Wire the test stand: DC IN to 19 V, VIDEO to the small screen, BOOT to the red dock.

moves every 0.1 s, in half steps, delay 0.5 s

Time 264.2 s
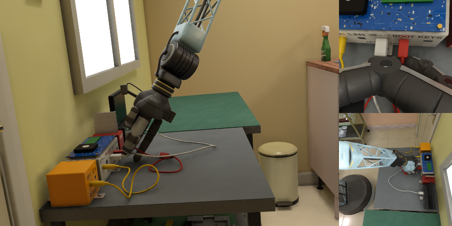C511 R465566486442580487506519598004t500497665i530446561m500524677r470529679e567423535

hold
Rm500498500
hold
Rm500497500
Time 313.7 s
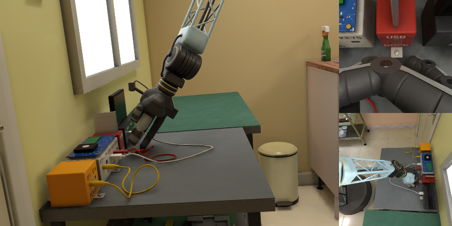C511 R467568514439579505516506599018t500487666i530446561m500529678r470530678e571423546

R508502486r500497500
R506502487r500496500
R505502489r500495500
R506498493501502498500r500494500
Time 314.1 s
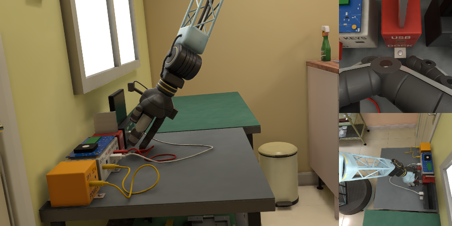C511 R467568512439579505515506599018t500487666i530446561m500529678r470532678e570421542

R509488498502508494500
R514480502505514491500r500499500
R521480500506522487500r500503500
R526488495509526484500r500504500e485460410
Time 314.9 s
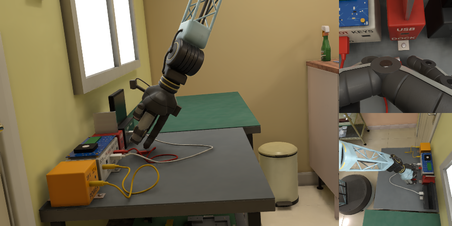C511 R470566509442581509521504598018t500487666i530446561m500529678r470526678e568416536

R521498498504508493500
hold
R500500500500502500500
hold
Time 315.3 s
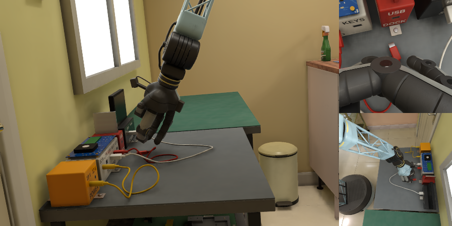C511 R478564508457587525541494591018t500487666i530446561m500529678r470530678e566410520

hold
Ri500500501r500501500
Rt500491506i500495526m500509503r500514503
Rt500465515i500515585m500529505r500545503
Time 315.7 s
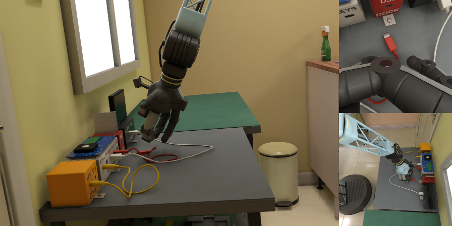C511 R481564507462588529545490589018t500487666i530446561m500529678r470530678e566408516

Rt500443514i500576619m500543503r500566495
Rt500435506i500654589m500551497r500569482
Rt500448497i500662528r500547481
Rt500467493m500521495r500525486
Rt500484495i500549478m500508498r500513491
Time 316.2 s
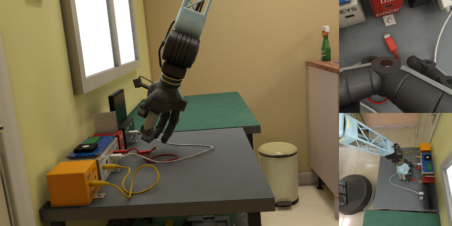C511 R481564507462588529546490588018t500487666i530446561m500529678r470531678e566409516

Rt500492497i500517489r500510492
Rt500495498i500513490
R500500500500498500500t500501499i500510491m500496500r500505496
R501504502500494500500t500506499m500492500
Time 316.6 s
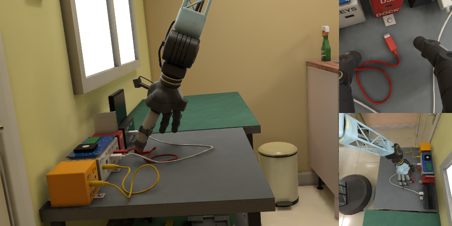C511 R481564507462588529546490588136t500423681i530567687m500583680r470608669e566409516

R501506504500490500500t500509500m500490500
R501506504500488500500t500510499m500490499
R501506504500486500500t500510500m500490500
R501504504498486499500t500508500m500490500
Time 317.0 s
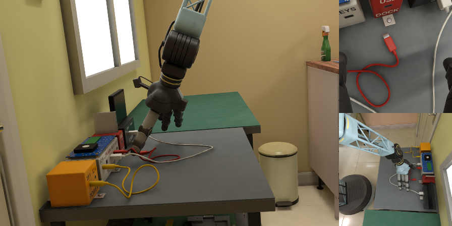C511 R481564507462588529546490588152t500409677i530616665m500591678r470621660e566409516

R501504504500488500500t500507500m500489500
R501504504500488500500t500506500m500489500
R499504502500488500500t500507500m500489500
R499502504500488500500t500507499m500489500
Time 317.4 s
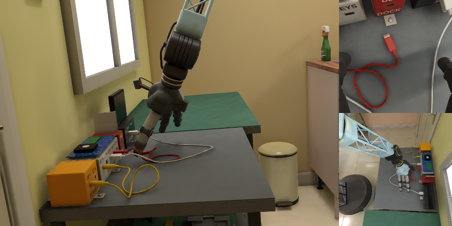C511 R481565508461588527540490591139t500417676i530619662m500580678r470625657e566409517

R501502504500486500500t500508499m500488500e502492494
R501502504500486500500t500508499m500488500e500492487
R499502502500488500500t500508500m500488498e500494487
R499504502500488500500t500509500m500489493e500496492
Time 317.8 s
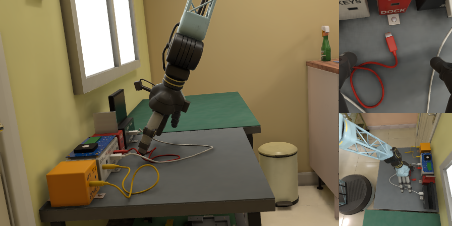C511 R481566508458588523531490594117t500426677i530619662m500567678r470625657e566408518

R501504502498488499500t500510500m500489488e500496492
R501504502498488499500t500510500m500489484e500496494
R501504502500486500500t500510500m500490488e501498498
R501504504500486500500t500509497m500490494e501500502
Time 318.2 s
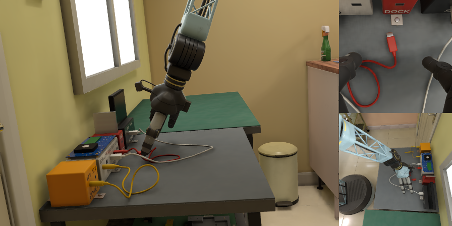C511 R481567509456588519522490597095t500434676i530619662m500553678r470625657e566407518

R499506504500488500500t500510491m500490498e500502506
R498506506500490500500t500511487m500489500e500504508
R500508506500492500500t500511485m500495500e500504508
Rt500511489m500495500e501502504
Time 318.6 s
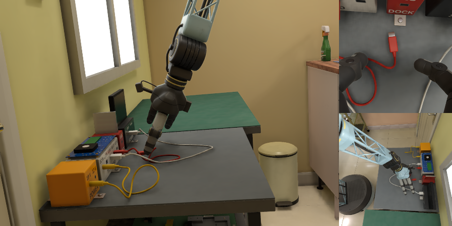C511 R481567510455588514513491599070t500444676i530619662m500538666r470625657e566407516

Rt500509494m500497500
Rt500507498
Rt500506500
Rt500505501
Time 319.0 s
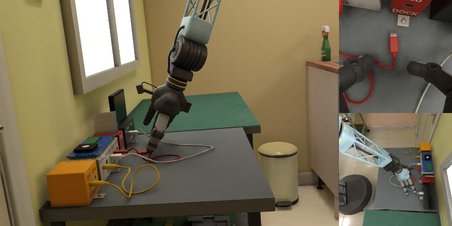C511 R481569510454588510504490599045t500457669i530619662m500525660r470625657e566407517

Rt500506501
Rt500505500
R498500499499506502500t500499500i500505496m500506500e497500482
R494500498501520502500e493498448
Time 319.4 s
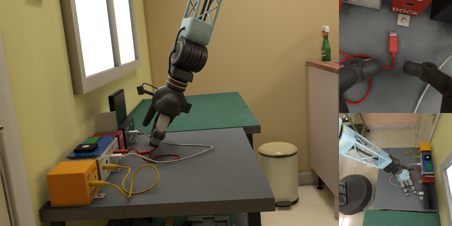C511 R481569511454588509502490600029t500469657i530619662m500521660r470625657e566407517

R488502497503532503500e488504419
R485506495503536503500t500498500i500504496e487510409
R480512498503534503500
R471518500501528502500
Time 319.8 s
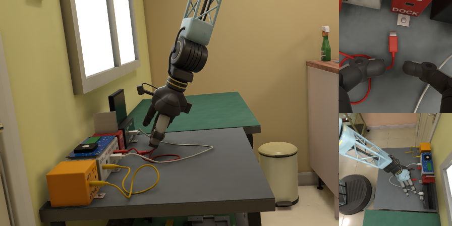C511 R481569511454588509502490600022t500475658i530619662m500520660r470625657e566407517

R469526499501518502500i500504496
R477530499i500503497
R487524502502502501500
R496512501
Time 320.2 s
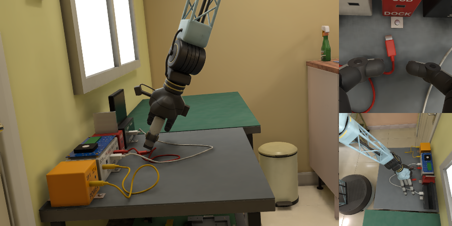C511 R479570511455587519521490597030t500472658i530623659m500526660r470625657e564409504

hold
Ri500503497
Rt500499501
Rt500502501i500504496m500497500
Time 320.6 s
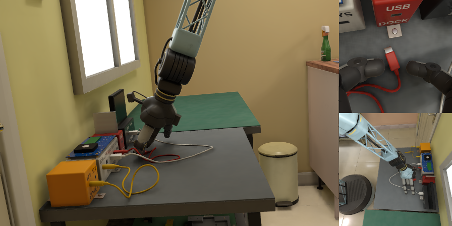C511 R474575511457586526535490593031t500472658i530621660m500526660r470625657e562416496

Rt500504501m500495500
Rm500495500
Rt500504501m500495500
R501504504t500503500m500495500
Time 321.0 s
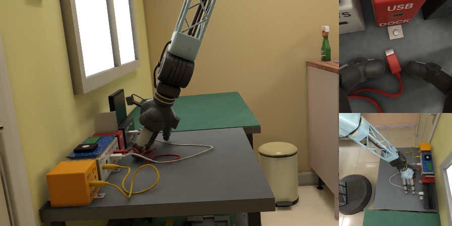C511 R473576511457586526535490593030t500473657i530620661m500526660r470625657e561418495

Rt500503500m500495500
Rt500503500m500495500
Rt500504500m500495500
Rt500504500m500499500
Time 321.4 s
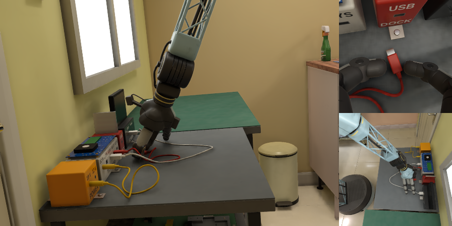C511 R473576510457586526535490593024t500475658i530620661m500522660r470625657e561418495

Rt500500499m500498499
Rt500502498i500503498m500494496r500496504
Rt500504497i500498501m500490494r500493506
Rt500503499i500496503m500494497r500493506
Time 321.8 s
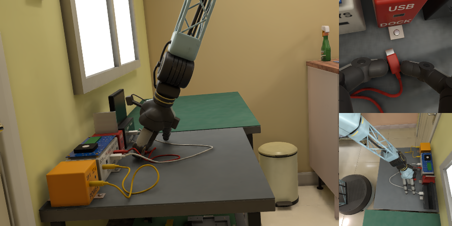C511 R473576511457586526535490593016t500477658i530620661m500516660r470625657e561418495

Rt500504499i500494505m500496499r500492506
Rt500505499i500492506m500495499r500492506
R500502500m500494498r500492506
Rt500506498i500496503m500493498r500492506
